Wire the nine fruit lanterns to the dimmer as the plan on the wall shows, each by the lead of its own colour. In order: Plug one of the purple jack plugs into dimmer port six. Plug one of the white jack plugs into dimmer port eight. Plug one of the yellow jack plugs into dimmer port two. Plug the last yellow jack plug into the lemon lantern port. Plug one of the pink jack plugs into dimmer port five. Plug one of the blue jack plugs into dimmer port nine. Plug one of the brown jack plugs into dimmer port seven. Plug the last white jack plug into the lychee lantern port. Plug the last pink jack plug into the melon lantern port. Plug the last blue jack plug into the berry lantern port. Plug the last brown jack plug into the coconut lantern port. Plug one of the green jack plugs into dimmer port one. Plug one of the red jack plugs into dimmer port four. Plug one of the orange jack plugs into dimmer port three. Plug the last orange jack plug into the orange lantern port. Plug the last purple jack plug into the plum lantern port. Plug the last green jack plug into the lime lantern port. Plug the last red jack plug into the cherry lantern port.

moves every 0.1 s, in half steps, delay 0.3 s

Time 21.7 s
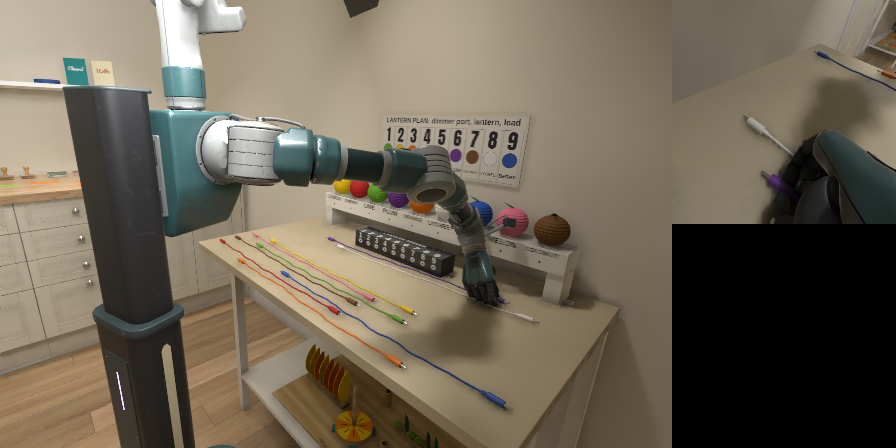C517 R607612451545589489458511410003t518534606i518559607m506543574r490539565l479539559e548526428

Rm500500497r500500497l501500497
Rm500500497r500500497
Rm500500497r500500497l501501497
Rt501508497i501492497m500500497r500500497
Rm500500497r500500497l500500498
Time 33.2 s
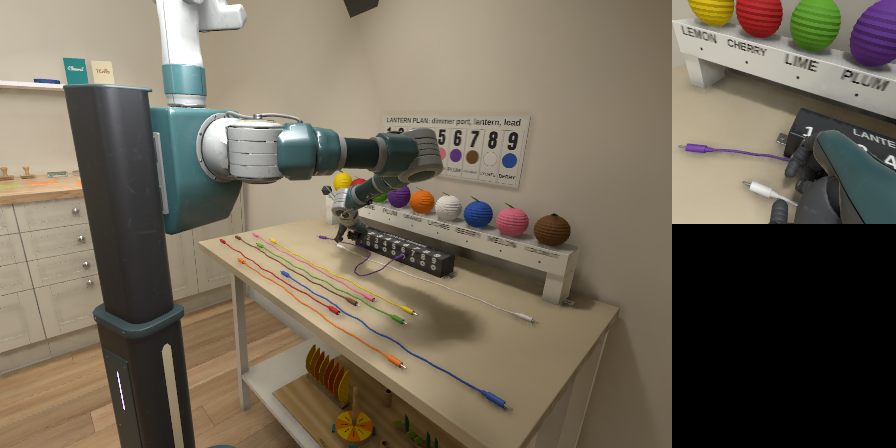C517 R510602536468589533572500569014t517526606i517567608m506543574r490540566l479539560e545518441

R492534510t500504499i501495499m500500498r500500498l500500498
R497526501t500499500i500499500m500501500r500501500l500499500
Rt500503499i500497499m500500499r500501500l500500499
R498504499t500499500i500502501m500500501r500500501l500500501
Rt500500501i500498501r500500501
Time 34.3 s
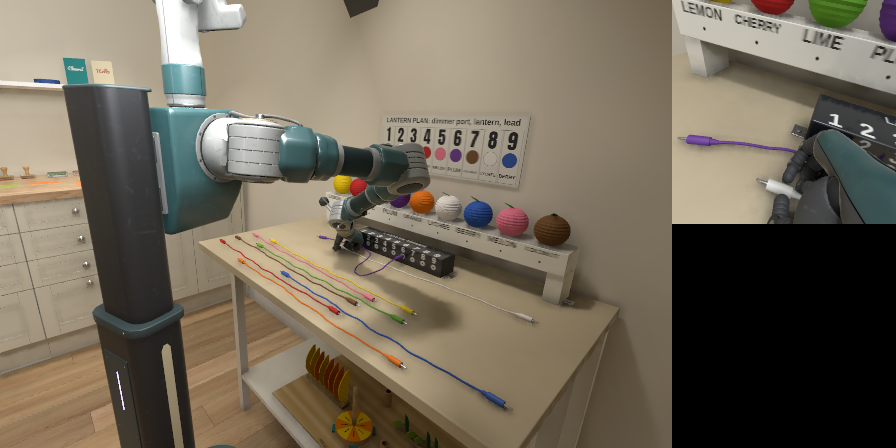C517 R507612542468589533572500569004t518532606i518560608m507543574r490540566l478539559e540526447

Rt500504497i501496496m500500498r500500497l501500498
Rt500508496i501493495m500500497
Rm500500497r500500497l501501497
Rt500508497i501492497m500500497r500500497
Rm500500497r500500497l501500498
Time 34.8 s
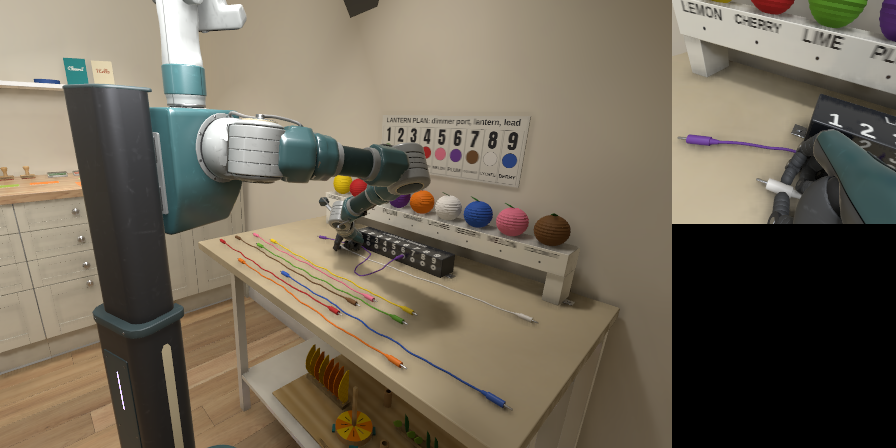C517 R507612542468589533572500569001t518534605i519556607m507543573r490540565l479539559e541526447

Rm500500497r500500497l500500498
Rm500500497r500500497l500500498
hold
R498502499m500500497r500501497l500501498
R498490499
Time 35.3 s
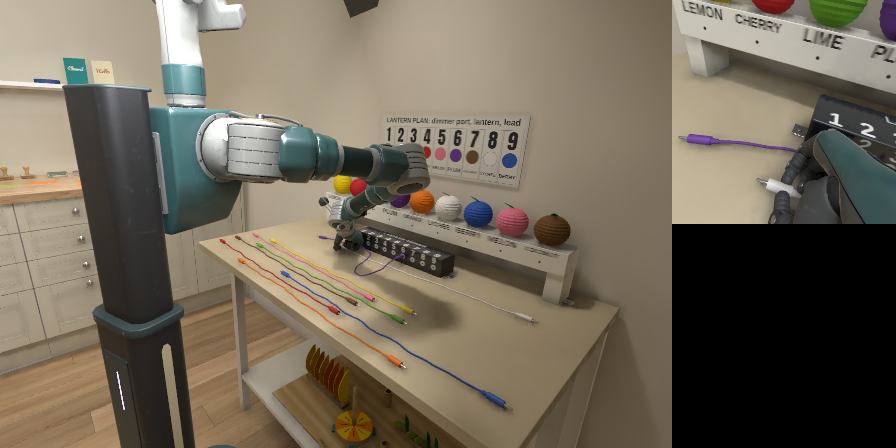C517 R507612542468589533572500569000t518535605i519556607m507544568r490540561l479540555e541526447

R497478497
R495464496i501493497m500501498r499501499l500501498
R494456494t501504498i501496498
R495444490500504500500t501503498i501497498r500501499e510460489
R498438480499510502500r500501500e512456483
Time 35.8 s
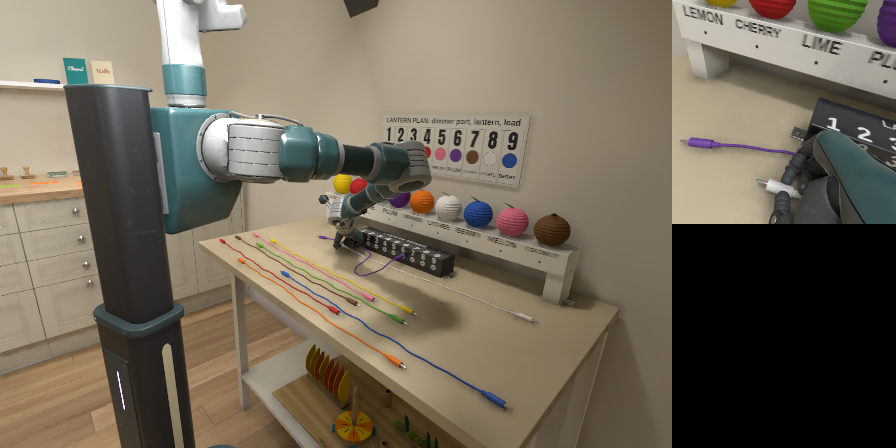C517 R507610542468589533572500569000t518535606i519556608m507544564r490541557l479541552e541525447

R509454471499520502500i501496497
R521476463497528503500t500503499
R527494456497532503500t500504499
R529498457497534503500t500503499i500496499
R529500455497536503500t500504498i500495498
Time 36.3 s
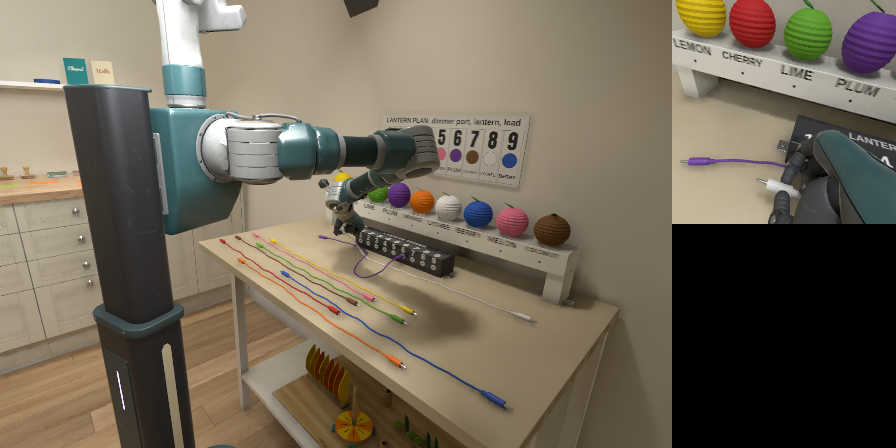C517 R509597536472589536581502559001t518535606i519556607m507545563r490543556l478542551e544516442

R528500454499536504500t500505497
R529500455499536504500t500503498i501496498
R529500457499536504500
R529500457499536504500
R529500455499536504500m500500501l500500501
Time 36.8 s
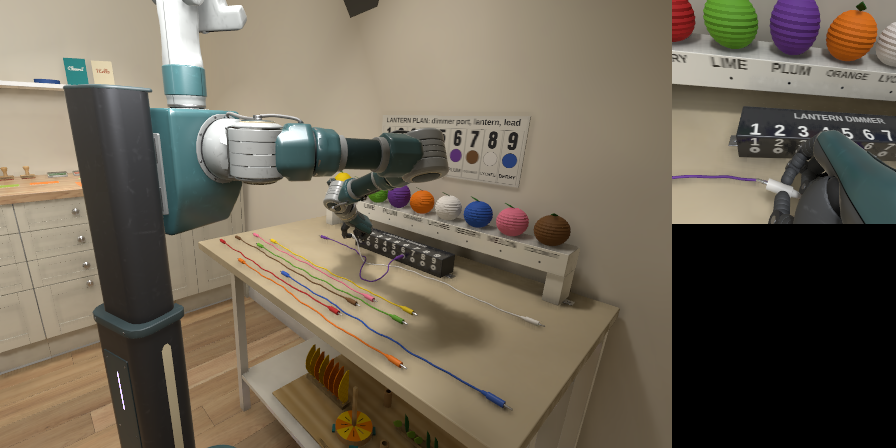C517 R517597525480589542594506533001t518535606i519556608m507545563r490543556l478542551e546518436

R529500455499538504500e506498483
R529500455499538504500
R529500457499536504500
R529500457501536504500
R529498457501536504500
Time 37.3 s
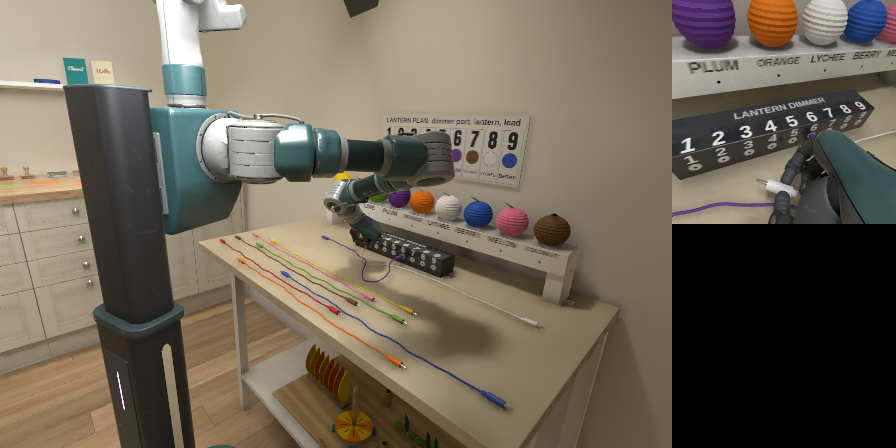C517 R527596513493588546599510495001t518535606i519556608m507545564r490543557l478542551e548518430

R529498455501536504500t500503499
R529500457501536504500
R529500457501536503500
R531498457501536503500
R531500456501536503500
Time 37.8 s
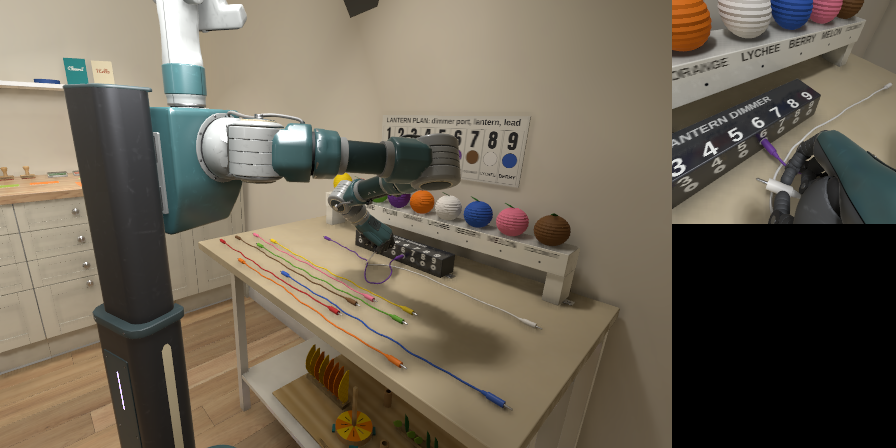C517 R536597501505588547592514463001t518534606i519556608m507545564r490543557l478542552e550520423

R531502457501536503500
R536506461503536503500
R549524474503534503500
R559542486501530503500e499512496
R556548497501522503500e498514508
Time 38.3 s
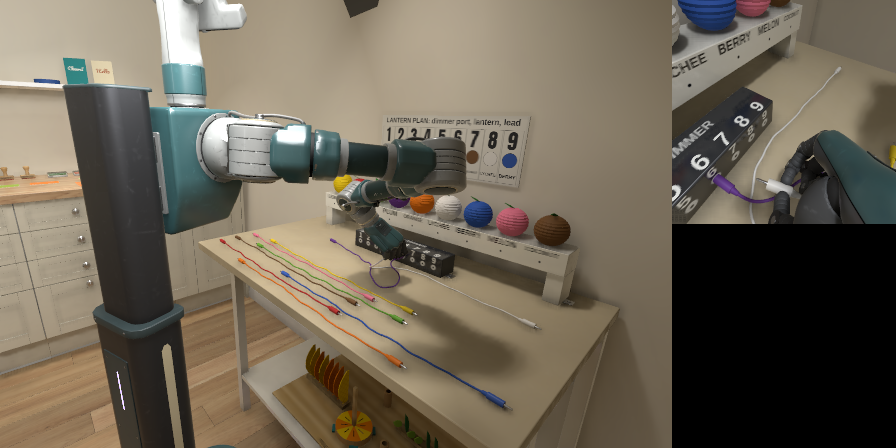C517 R545597491517588545576517438001t518534606i519556608m507545564r490543557l478542552e551521418

R545540504502514501500t501504498i501495497e498510514
R528524505t501505498i501494497m500500499e498506512
R513504506500502500500t501506497i501494496l501500499e498506506
R503498505i501495497r500501499e499502502
R499498502t500503498i500497498
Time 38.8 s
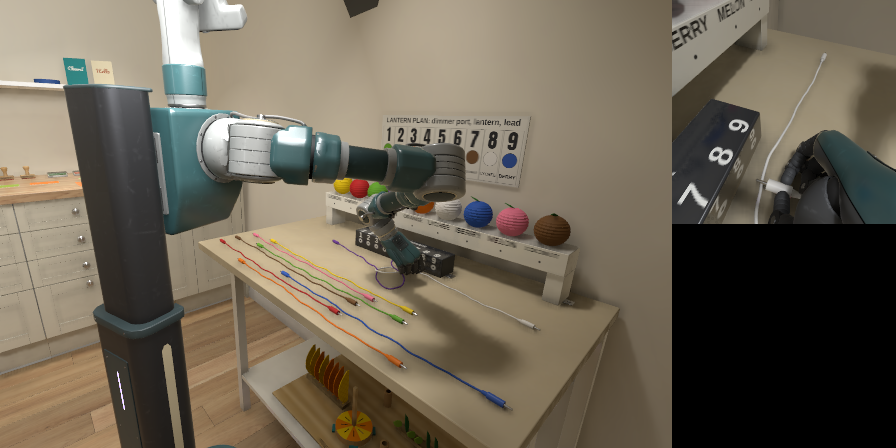C517 R559608488524587542561520423001t518534606i519556608m507545564r490543557l478542552e550524418

R499498502
Rl500500501
Rt500503499m500500501r500499500
hold
R498498499
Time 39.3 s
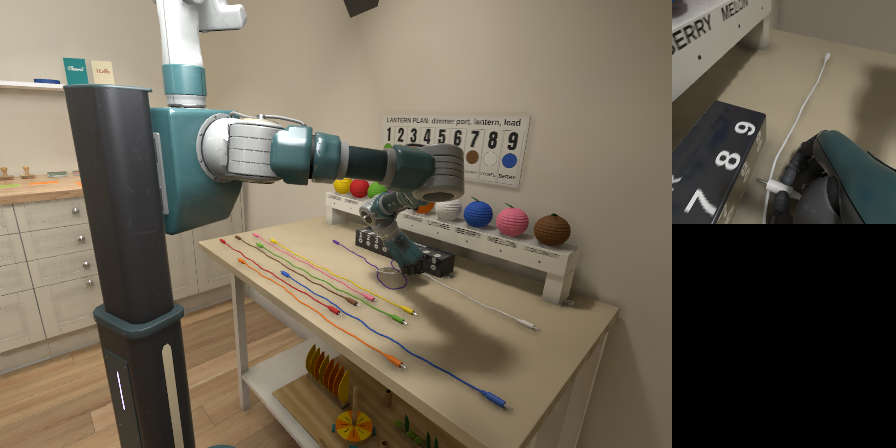C517 R560608490524588542561520423001t518535606i519556608m507545563r490543556l478542551e550524419

R501496503t500504498i501495498
R504496506
R506496508
R506498508
R506498506
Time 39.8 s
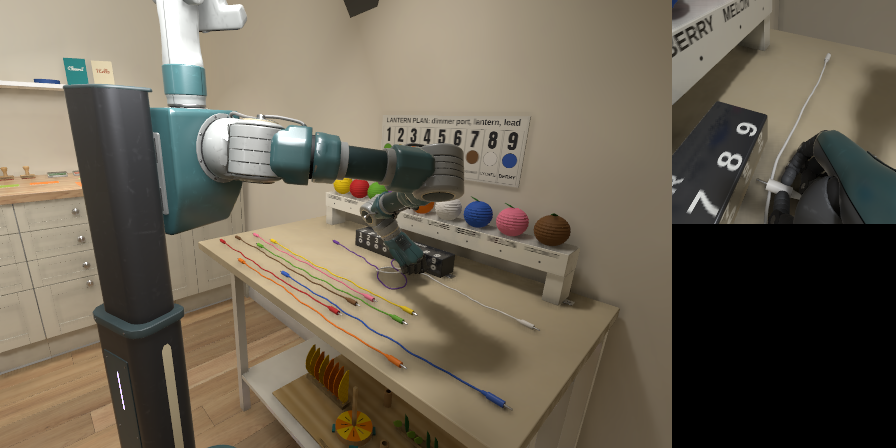C517 R561607490524588542561520423001t518535606i519556608m507545564r490542556l478542551e550524419

R506498506
hold
hold
Rt500505498i501494497
Rt500506498m500500499r500501500
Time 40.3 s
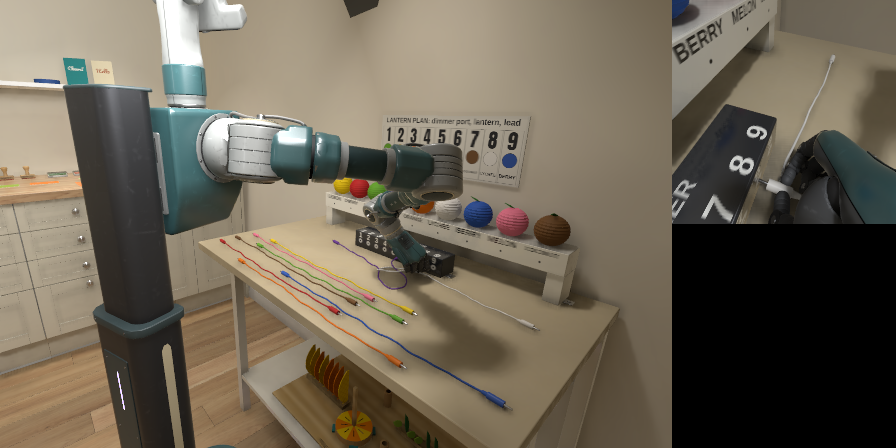C517 R563607492524588542561520423001t518535606i519556608m507545564r490542556l478542551e550524420

Rt501509496i502491495
R499500502t502515492i503485491m500500501r500500501
R501500503t503522486i505479484
R501498503500504500500t503523485i504478483m500500501
R503496503500508500500t503524485i505477483m500500499r499500499
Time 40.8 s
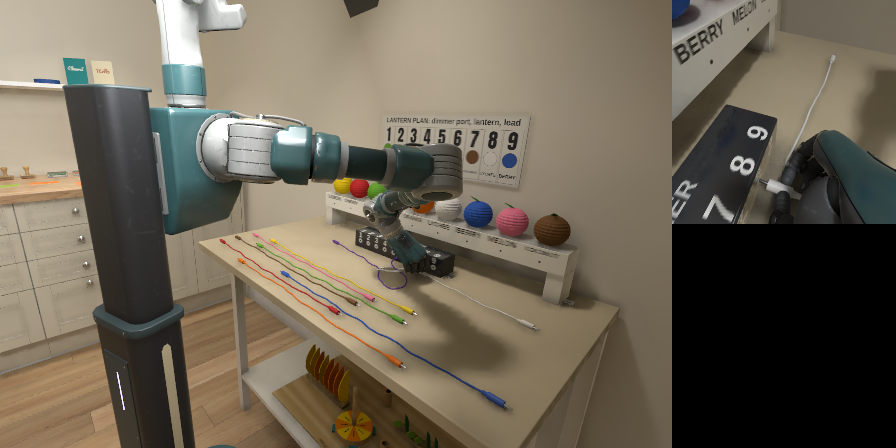C517 R563607492524588542561520423000t518535606i519556608m507545563r490543557l478542552e550524420

R507498504501508498500l500500499
R511498506501508498500t504524484i505477482
R512498508500510500500
R517498514500510500500
R523498520500508500500
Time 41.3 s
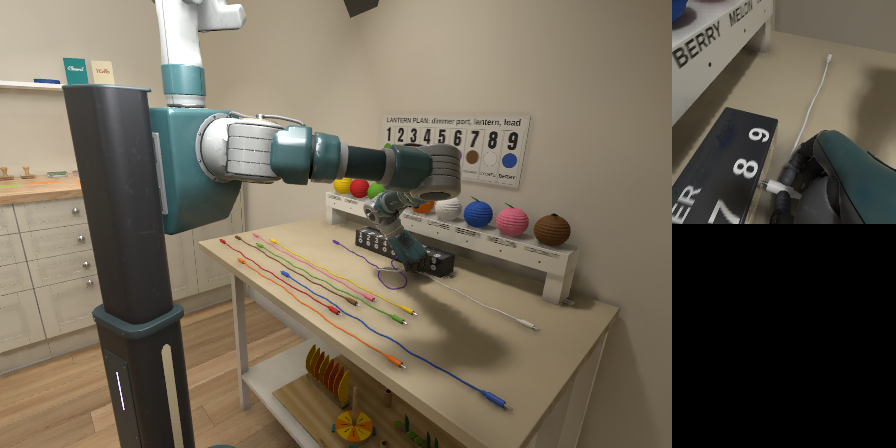C517 R564607493527587541557520420000t517536606i518556609m507545563r489543556l478542551e550524422

R525498521
R524498518
Rt505518489i504482487
R512500508503498499500t502506497i501493497
R509500505501494498500t501499500i500500501
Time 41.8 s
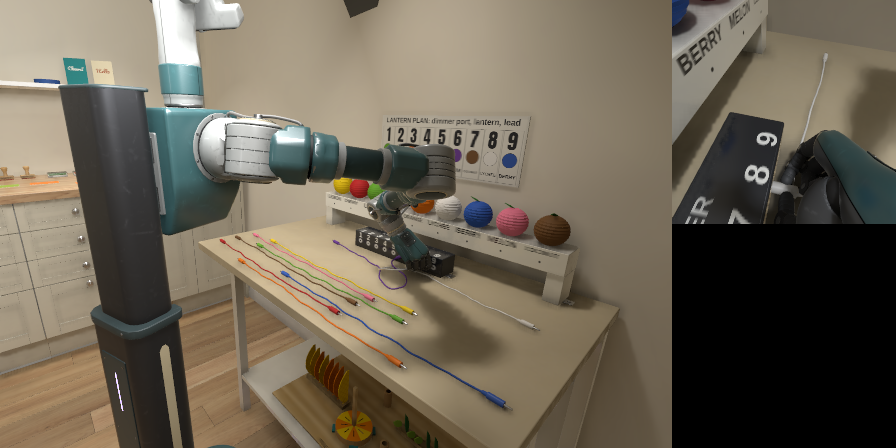C517 R566607494528588539553520417000t513536606i519556609m507545563r489543556l478542551e549525425

R505500504501494498500t502498500i500501500
R501502503500494500500t502498500i500502500
R495502496500492500500t501497500i500502499
R492498493500492500500t500494502i499507500m500500502r500499501l500499501
R492498493t502490502i499510499m500499506r500499504
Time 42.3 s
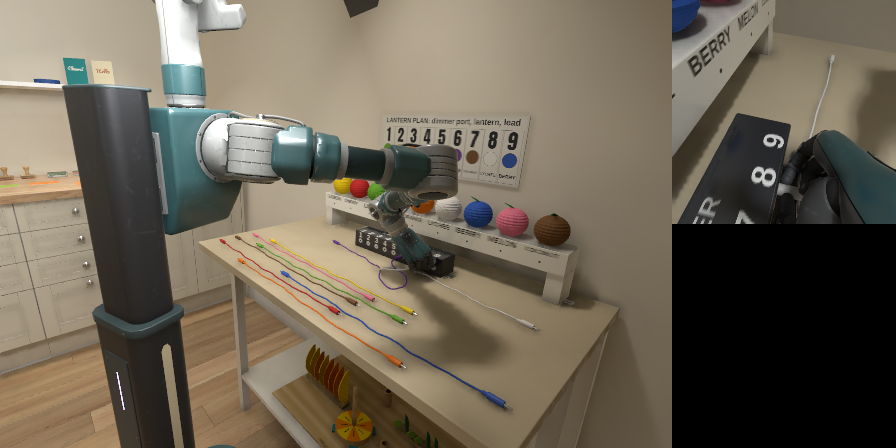C517 R568607496528587540556520419001t513535605i518558609m507545563r489543556l478542551e549525424

R493498496500498500500t503494501i499507499m500498507l501498505
Rt503499499i500502499m500499507r500499507l501499504
Rm500500505l501498504
R498498499t501502500i500499500r500499505l501499503
Rr500500502
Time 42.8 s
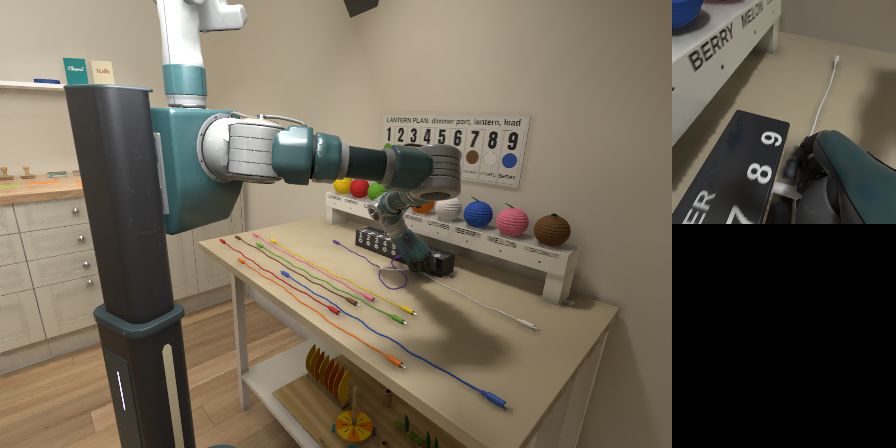C517 R567607495525587542559520422014t516526607i517567608m507543571r490541561l478540555e550524422

R497490497m499500501l501500502
R496476494
R493456489
R490438484500502500500l500501501
R487434477498508499500
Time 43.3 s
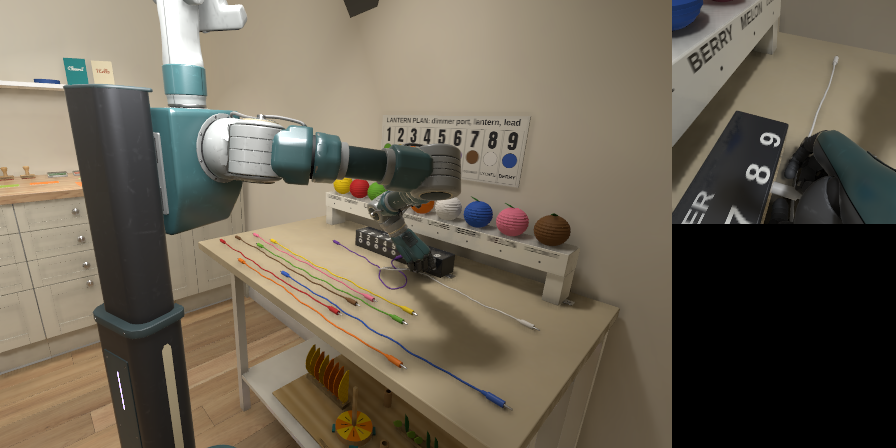C517 R566606494525587542559520422012t517528607i517566608m506543574r490540566l479538558e550524422

R483446469496518499500
R480466466497526497500t500498500i500501500
R478484463497532497500
R478496463496536499500t500499500i500501500
R478498463494536498500
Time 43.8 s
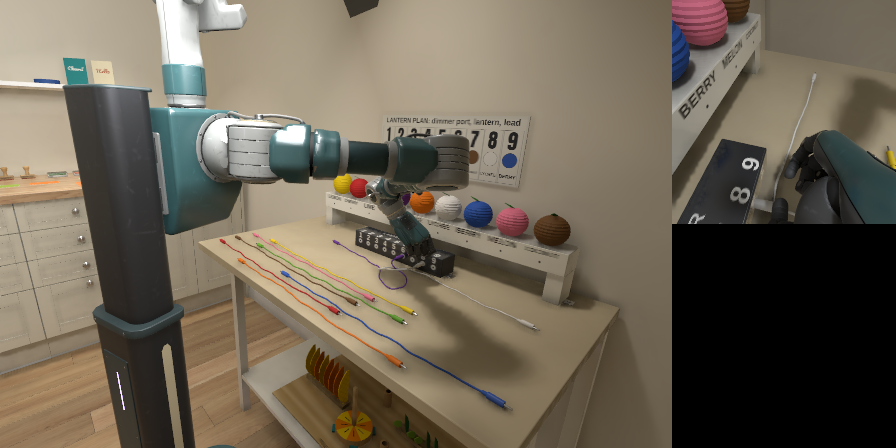C517 R564592488530588538552519417012t517528607i517566608m506543574r490541566l479539560e551519416

R480498464494536498500e499500510
R480498464494536498500
R480498464496536499500
R478500463496536501500e500492506
R479498462496536501500e499482508
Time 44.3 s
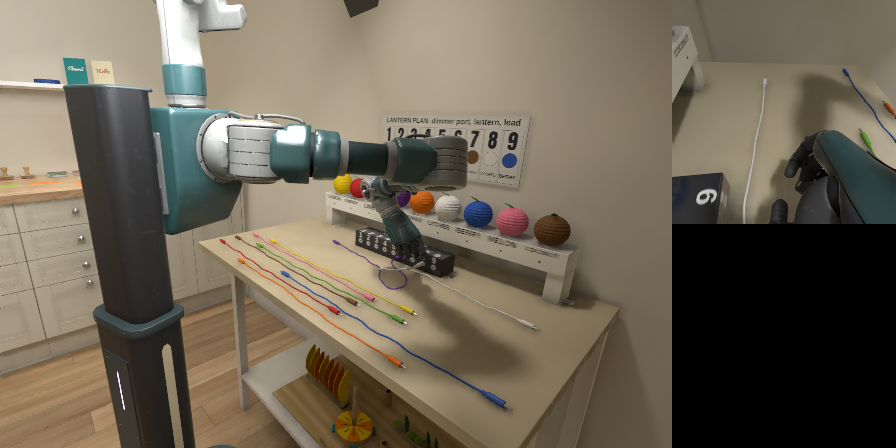C517 R559591478541588523523514404014t517526607i517567608m506543574r490541566l479539560e551519418

R480496464494536500500e499482508
R480498464494536500500e501484504
R480500464496536501500e501488498
R481500462496536501500e502490494
R479502462495536503500e502490492
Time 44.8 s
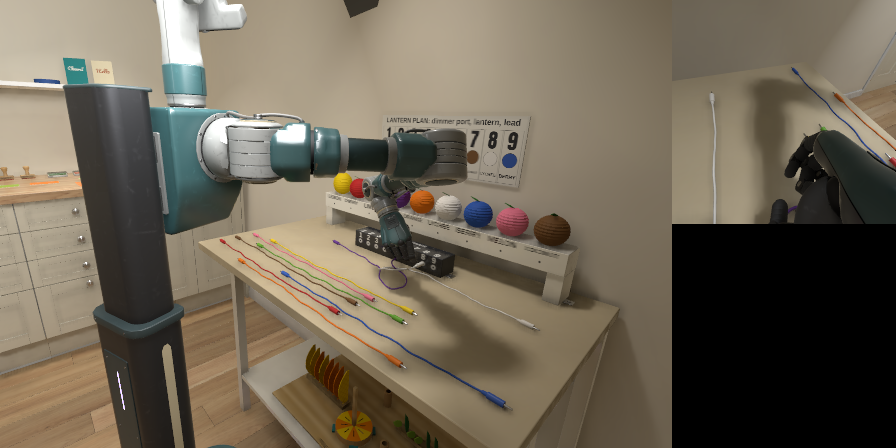C517 R555590467546589504490510401014t517526607i517567608m506543574r490541566l479539560e551517419

R478506463495536503500e503494490
R480510464495536503500e504498489
R481516462495536503500e502506488
R483522463497536503500
R483528463497536503500
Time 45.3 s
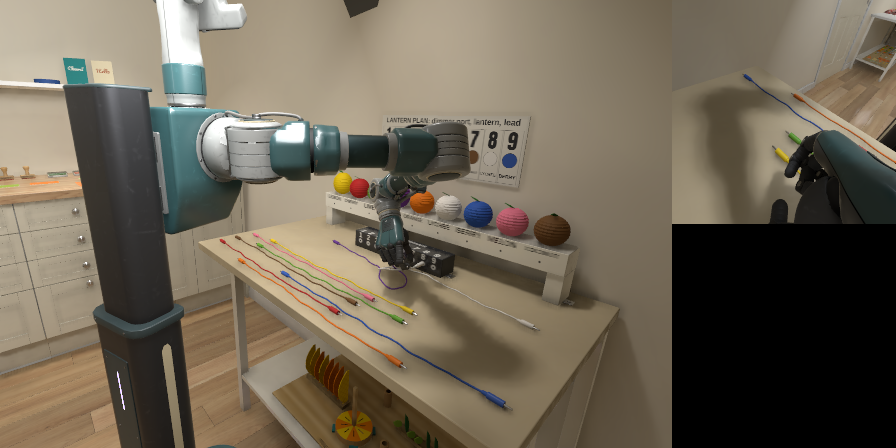C517 R550591457544589485458505409014t517526607i517567608m506543574r490541566l479539560e551514418

R482530465497534503500
R483528469497532501500
R484524472497526501500
R488518479499518502500
R493508489499508502500
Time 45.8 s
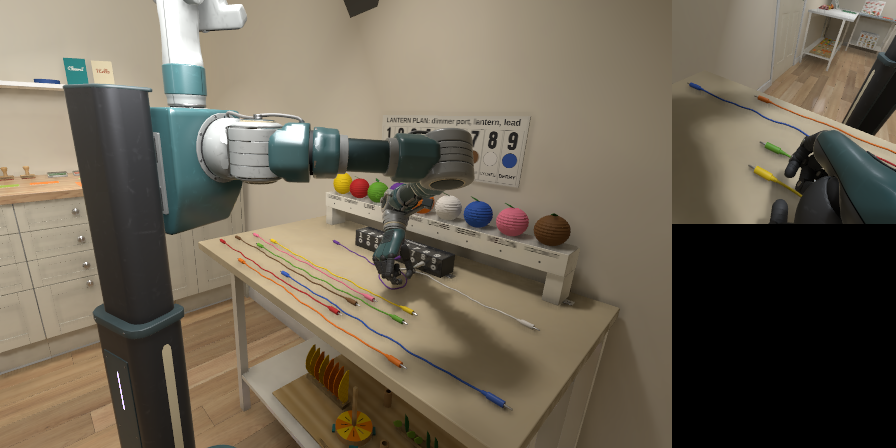C517 R545598447534589469431501427014t517526607i517567608m506543574r490541566l479539560e551517413

hold
R497498501500500500500
hold
R501506490t500501500i500499500
R505520472t500504499i500497499m500500499l500500499
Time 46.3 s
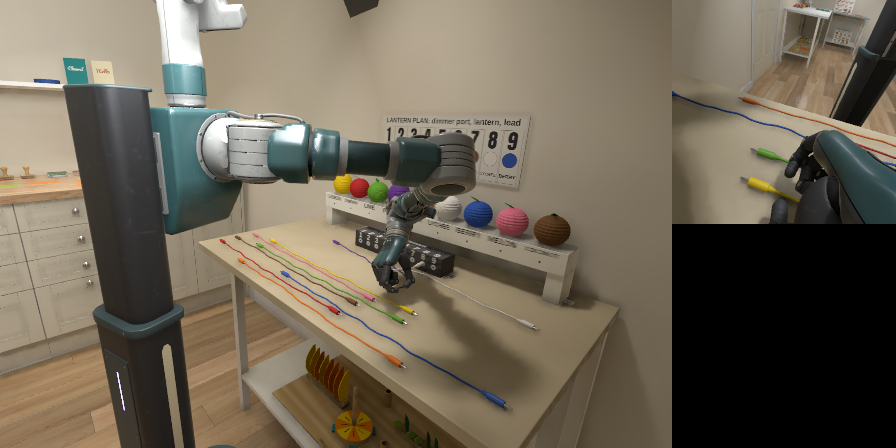C517 R543601443529589465424500435014t517526607i517567608m506543574r490541566l479539560e551519410

R507534460500498500500t500502500i500498500m500501500l500499500
R506540462t500502499i500498499l501500500
R504538476t501505498i501495498m500500498r500500498l500500498
R501530490t500499500i500499500m500500501r500500501l500501500
R499520497t500502499i500497499m501500500r500500499l500500499
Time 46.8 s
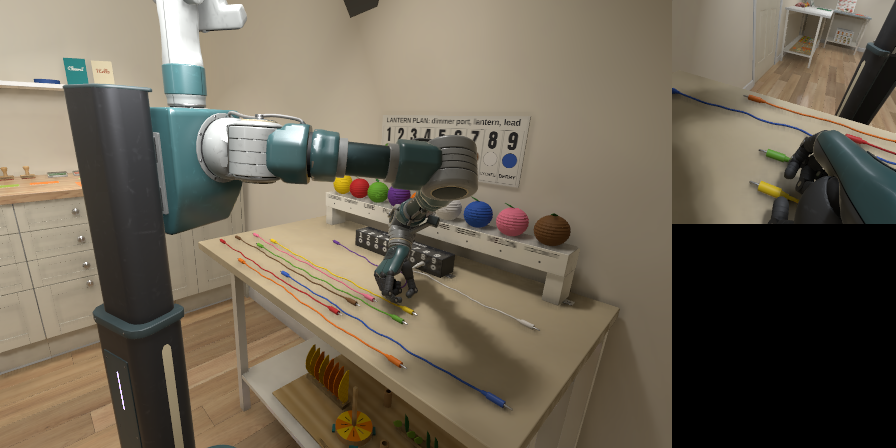C517 R545607438530589465424500435011t517529606i517566608m506543573r490541566l479539559e551520407

Rt500498501i500501501m500500502r500500501l500500501
hold
Rt499501502i500499502
R498502499t499503501i500497501
Rt499504501i500496501
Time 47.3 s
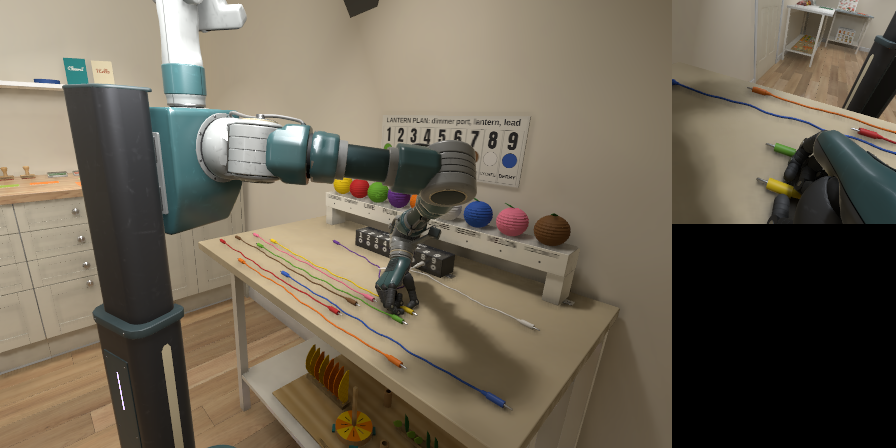C517 R545612435530589465424500435007t518531605i518563606m506543574r490540565l478539559e551522407

Ri500496500
Rt499503501i500496501
Ri500496501
Rt499498500i499500500
Rt500502498i501497498m500500499r500500499l501500499
Rt500506496i501494496m500500497r500500497l501500497
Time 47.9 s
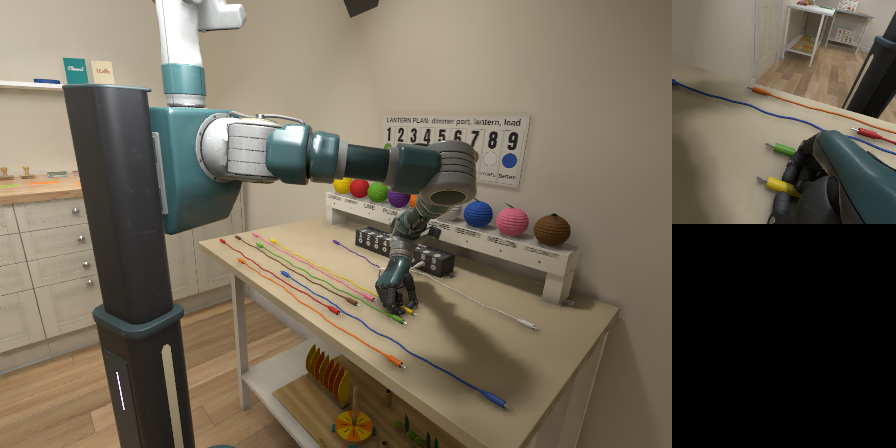C517 R545612436530589465424500435002t518534606i518559607m506543574r490540566l478539559e551522407

Rt500508496i501493496
Rt500507497i501494497m500500497r500500497l501500497
Rt500507498i501493498m500500497r500500497
Rm500500497l501501498
Rt500508497i501492497m500500497r500500497l500500498
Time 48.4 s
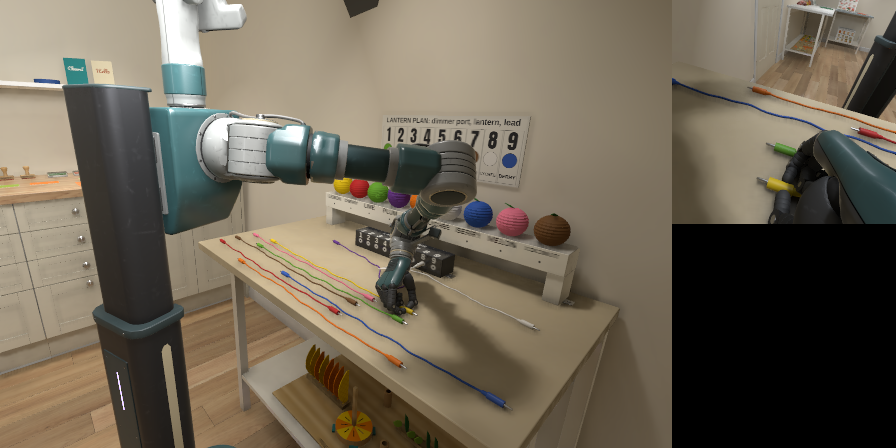C517 R546612435529589465424500435000t518535605i519557606m506543572r490540563l479539557e551523407

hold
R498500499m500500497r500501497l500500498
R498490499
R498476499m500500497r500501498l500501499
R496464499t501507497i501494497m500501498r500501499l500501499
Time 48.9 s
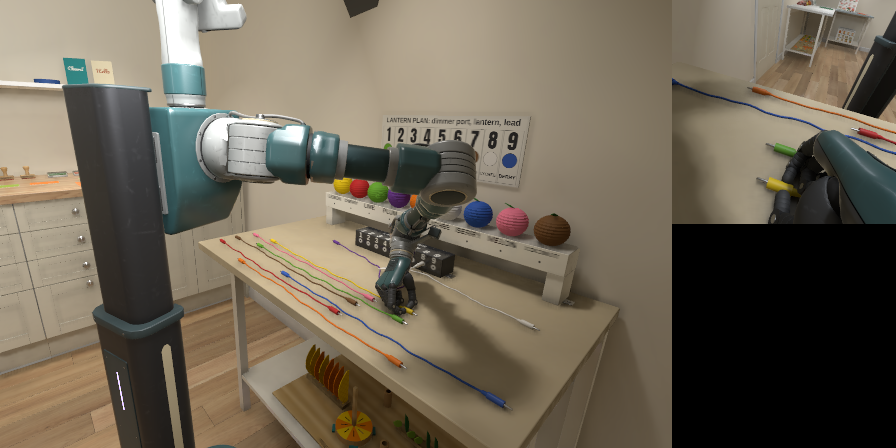C517 R545612435530589465424500435000t518535605i519557607m506543567r490540559l479539553e551522407

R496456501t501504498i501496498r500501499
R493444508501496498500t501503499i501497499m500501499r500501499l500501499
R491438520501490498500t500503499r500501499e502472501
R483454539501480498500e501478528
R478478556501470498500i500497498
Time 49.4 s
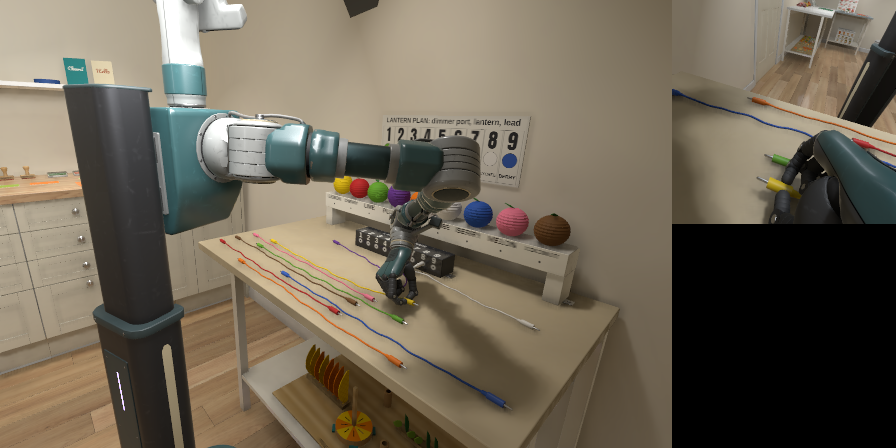C517 R545604436530589465424500435000t518536606i519557607m506544564r490542557l478541551e551520404

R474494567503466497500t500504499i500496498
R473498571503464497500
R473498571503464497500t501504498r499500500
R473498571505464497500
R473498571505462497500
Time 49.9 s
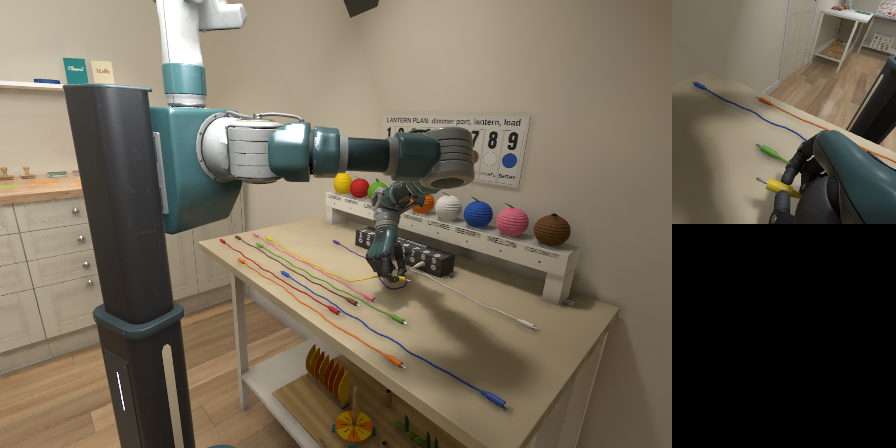C517 R541596450538589475442503419000t518535606i518557608m506544563r490543556l478541551e551516413

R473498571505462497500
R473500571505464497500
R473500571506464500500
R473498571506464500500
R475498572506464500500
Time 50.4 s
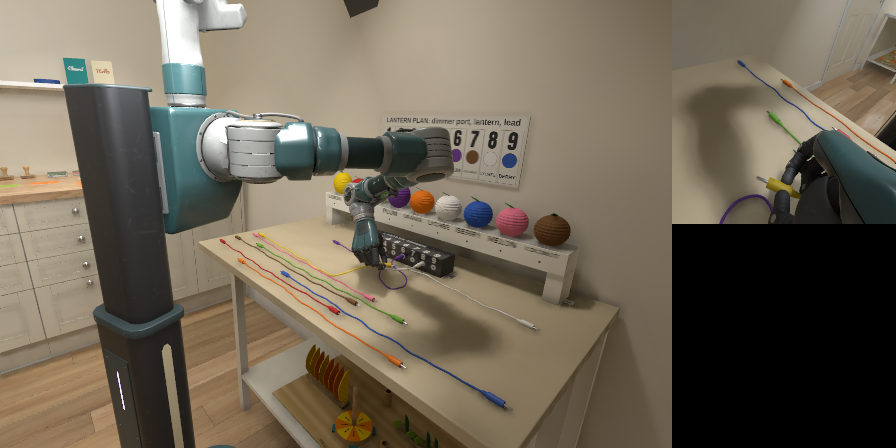C517 R535596470546589493473507404000t518536606i518557608m506544563r489542556l478541551e548517432

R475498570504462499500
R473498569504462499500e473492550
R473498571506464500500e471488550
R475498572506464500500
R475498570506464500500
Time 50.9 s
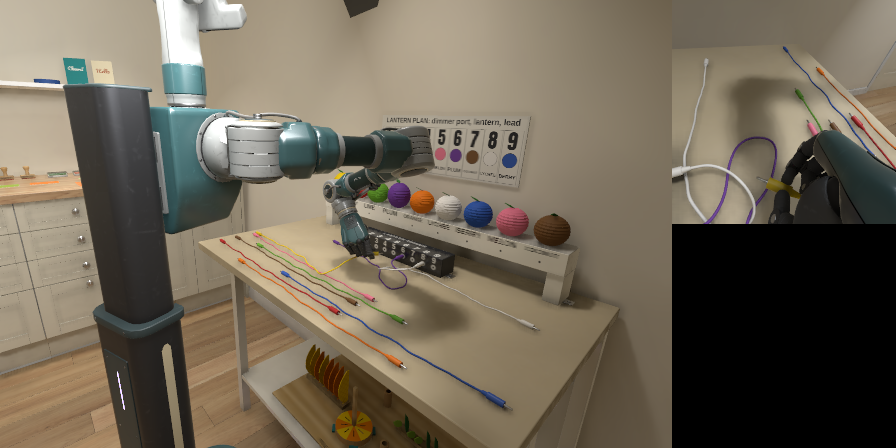C517 R529596490544589513506511401000t518536606i518557608m506544563r489542556l478541551e542517447

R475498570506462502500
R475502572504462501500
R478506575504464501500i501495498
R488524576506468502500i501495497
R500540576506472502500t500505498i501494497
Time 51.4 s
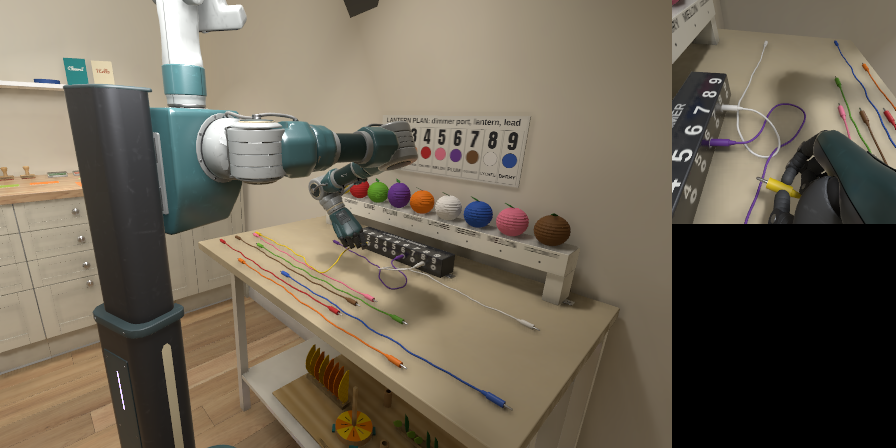C517 R522596510536588531538516409000t518536606i518557608m506544563r489542556l478541551e535514458

R509548564504478501500t500506497i501493496r500501500
R509542549502486501500t501507497
R508524528t501508496i502492495
R506508513t501509496i502491495m500501500
R503500503t501508497i502492496
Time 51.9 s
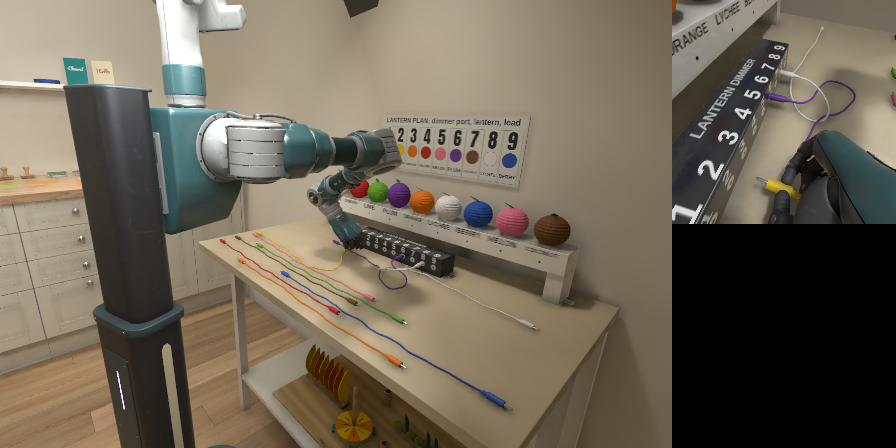C517 R521605529525587541560520422000t518535606i518557608m506544563r490543556l478541551e527519467

R502500501t500505498i500495497
Rt500504498
hold
hold
R501498503
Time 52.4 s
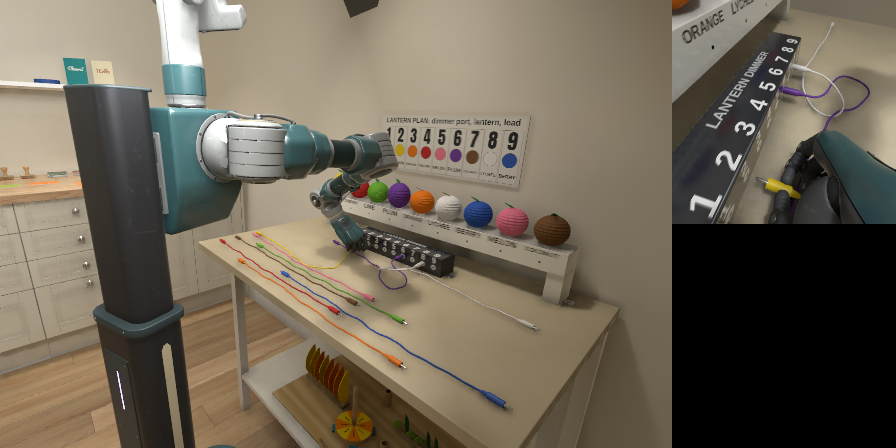C517 R523608532525587542561520423000t518536606i519557608m506545563r490543556l478541551e525521468

R506498508
R506498508
R506498506
R506498506500498500500
R506498506
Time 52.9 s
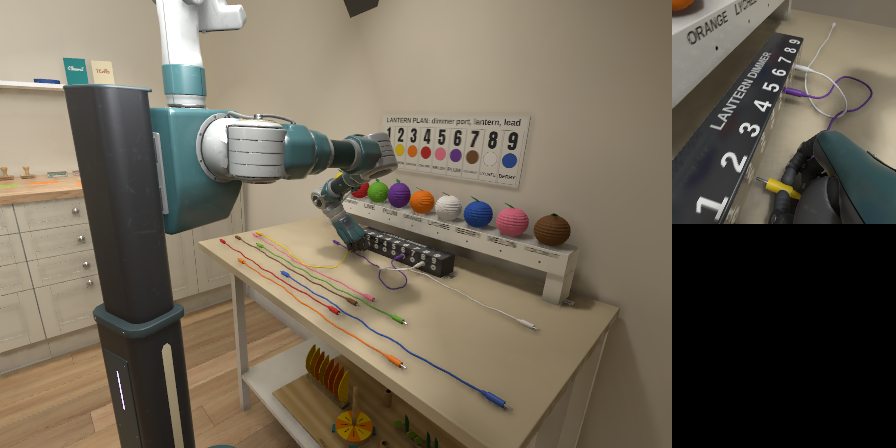C517 R524607534525587542561520423001t518535606i518557608m506545563r490543556l478541551e525521468

hold
R499498502
Rt501505498
Rt501506498i501494497
Rt502509496i502491495
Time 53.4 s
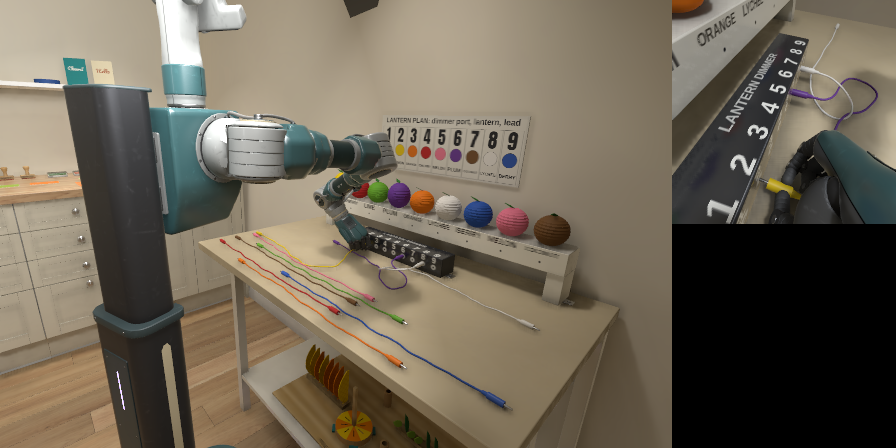C517 R525607535524587542561520423001t518535606i518557608m506545563r490543556l478541551e525521469

R499500502t502515492i503485491m500499501r500499501l501500501
R501500503t504522485i505479484
R503498503500504500500t504523485i505478483
R505496504500508500500m500500499r500501499
R508494502501510498500l500500499
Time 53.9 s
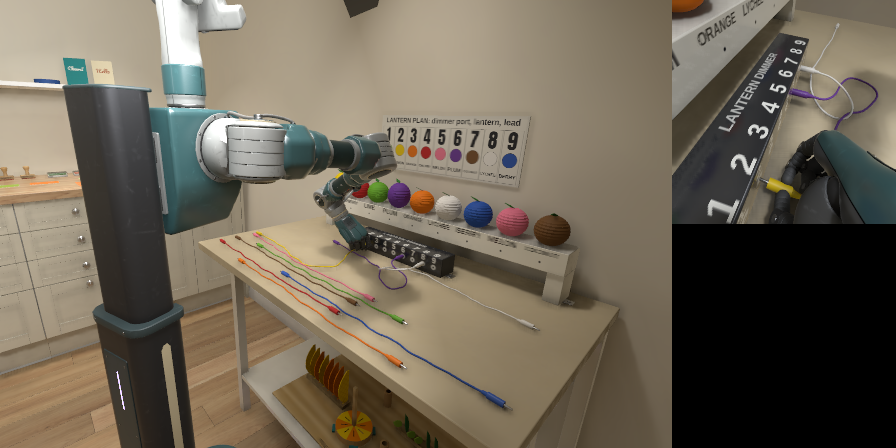C517 R525608535524587542561520423000t518536606i519557608m506545564r490542557l478541552e525522469

R511494504501510498500
R516494509500510500500
R519496513500508500500
R525496519501508498500
R529496522t505523484
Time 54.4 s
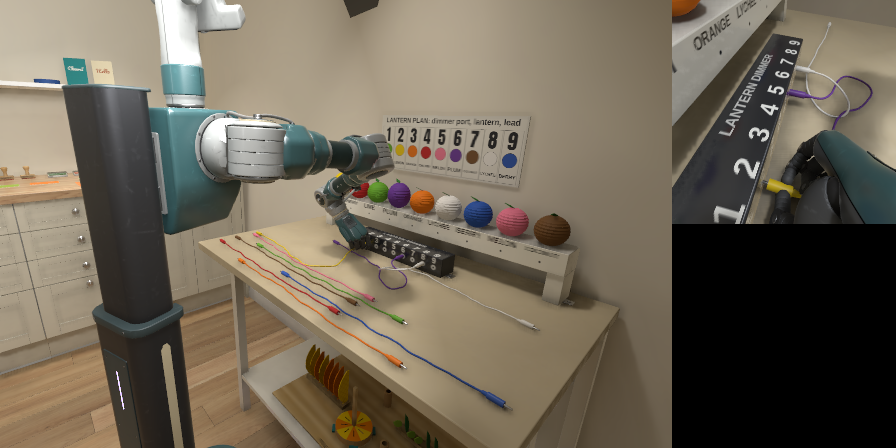C517 R526607536527588540556520420000t517536606i518557608m506545563r490543556l478541551e524522470

R525496519
Rt506517490i504482488
R511496506503498499500t502506497i501493497
R508498502503494499500t501499500i500500501
R506498502501492498500t501498500i500501500
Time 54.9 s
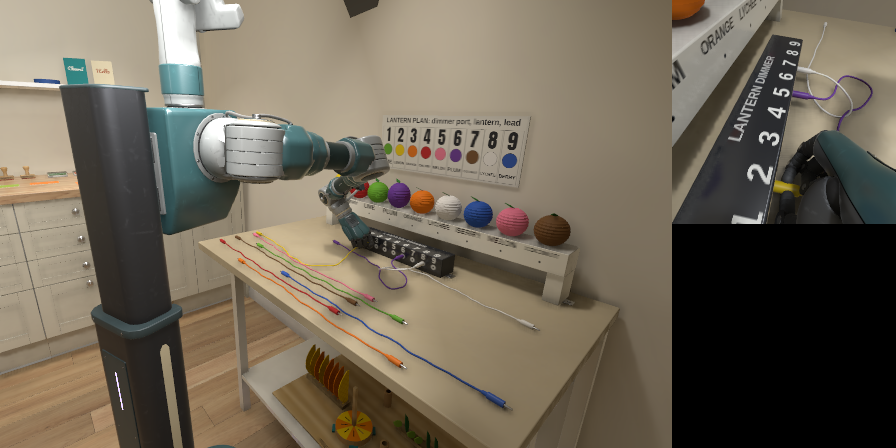C517 R529607538528588539553519417000t513537605i518557608m506545563r490543556l478541551e522524471

R502500501500494500500t502498501i500502500
R495500496500494500500t501498500i500502499
R490498491500492500500t501494500i499507499m500500502r500499501l500499501
Rt502491502i499509499m500499506r500500503l501498503
Rt503494501i499505500r500498506l501498505
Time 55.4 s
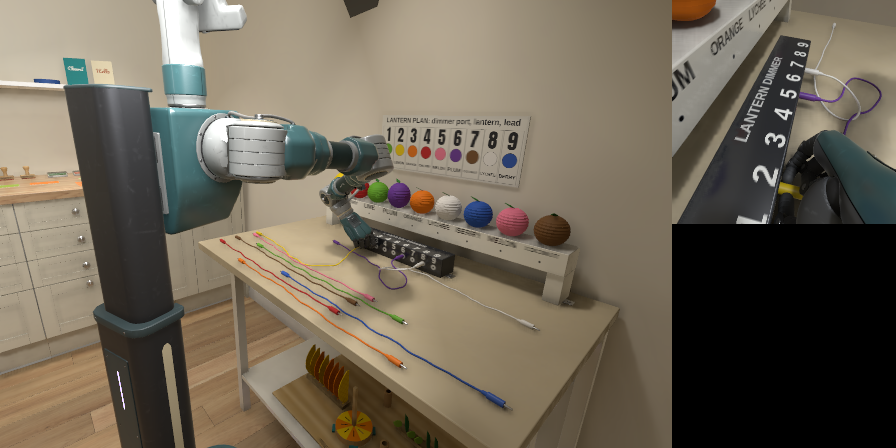C517 R530607538527587541556520420002t514535605i518559608m506545563r490543556l478541551e523523470

Rt503498500m500500506r500499503
Rm500500506r500497504
R496496499t501501500r500498503l500500502
R495484496r500499503
R494470492m500500501r500500502l500500502
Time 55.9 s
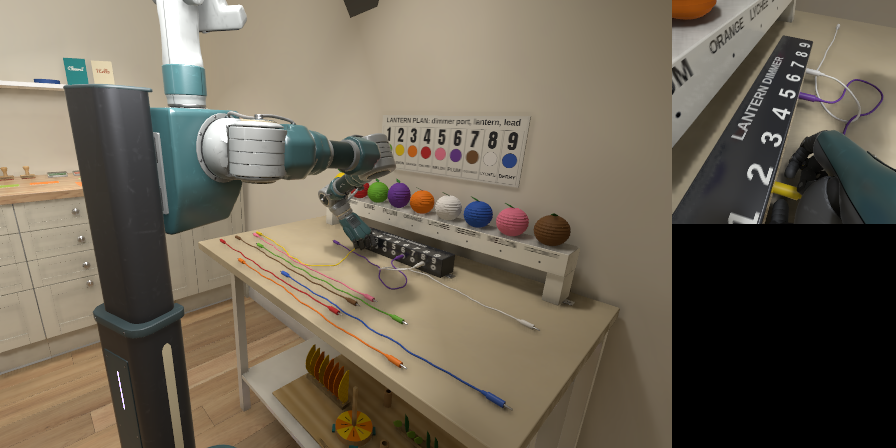C517 R529607537525587542559520422013t517527606i517566608m506544570r490541561l479539556e524522469

R492452487
R489436482r500501501l501500502
R478430476r500501501
R466432470t500499500i500501500
R454440466
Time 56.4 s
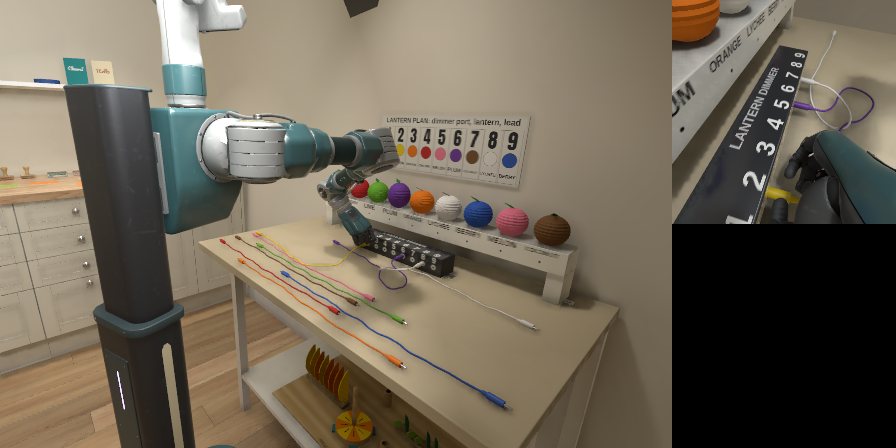C517 R528599536526587542559520422012t517528606i517566608m506543574r490539565l478539558e526518468

R449450462
R449458464
R456468469t500499500
R474480483
hold
